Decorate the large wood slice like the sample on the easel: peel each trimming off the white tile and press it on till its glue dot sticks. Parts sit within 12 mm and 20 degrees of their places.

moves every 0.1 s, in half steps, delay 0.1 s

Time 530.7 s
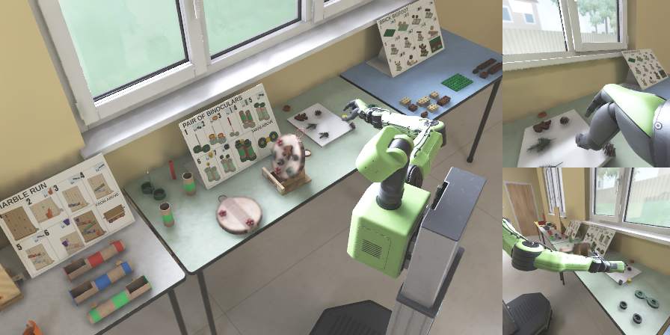C545 R582843677435568535524474594023t515520624i515573625m506544574r490541566e640792578

R544528505486522516500
R545530503486522516500
R540530499488522516500
R534532498489520519500
R523526497491516520500
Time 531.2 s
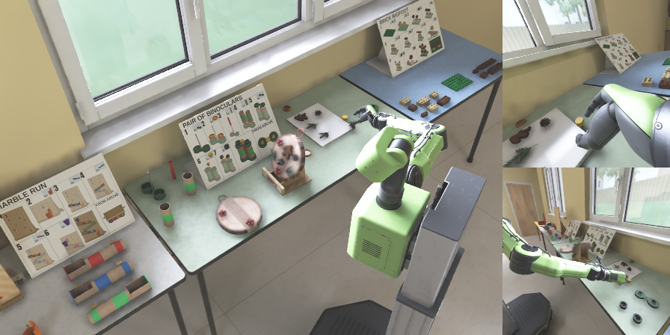C545 R593851679432562540544491589023t515520624i515573625m506544574r490541566e641795576

R512520499493512519500
R504514500495508515500
R503508499497506512500
R500504500
R500500500
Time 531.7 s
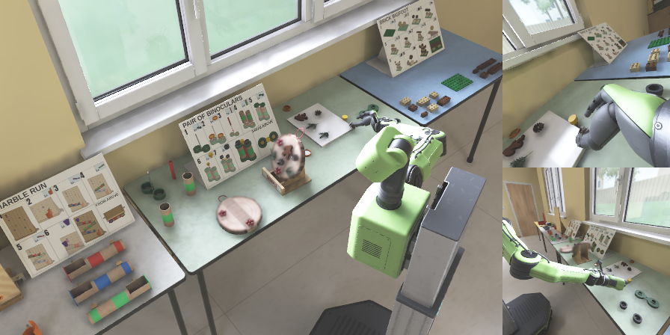C545 R596855679427553543552502585023t515520624i515573625m506544574r490541566e641800574

R500500500
hold
R500502500499498502500
R498506504503492508500
R497512505506488511500
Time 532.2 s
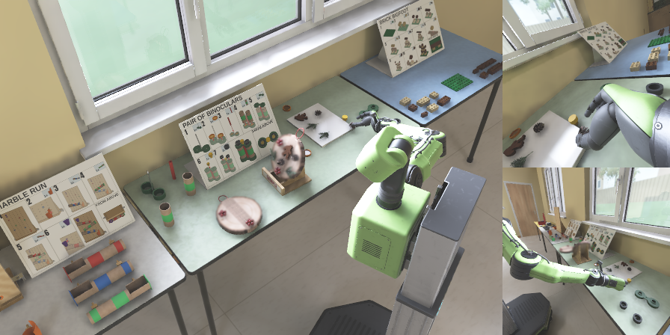C545 R596855679426552543551502586023t515520624i515573625m506544574r490541566e641801574

R494516504507492510500
R490518502505500504500
R490518502502506501500
R492516503502506501500
R492514503502504501500
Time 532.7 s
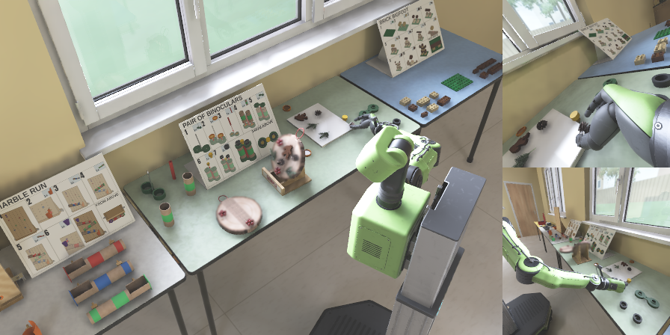C545 R594859680423547543549502587023t515520624i515573625m506544574r490541566e637810572

R492512503
R495508502500502500500
R497506501500502500500
hold
hold
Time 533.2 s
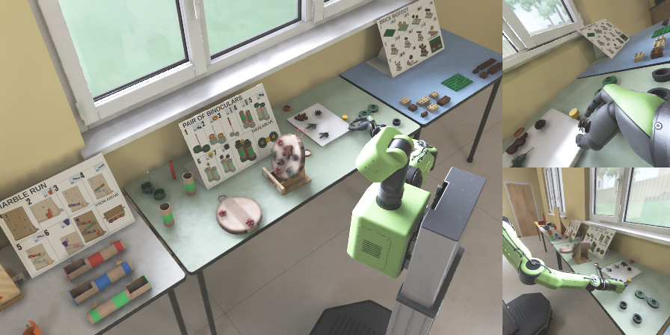C545 R592862680423546545551501586023t515520624i515573625m506544574r490541566e634814572

hold
Rt500504500i500496500
hold
hold
Rt500503500i500497500
Ri500497500
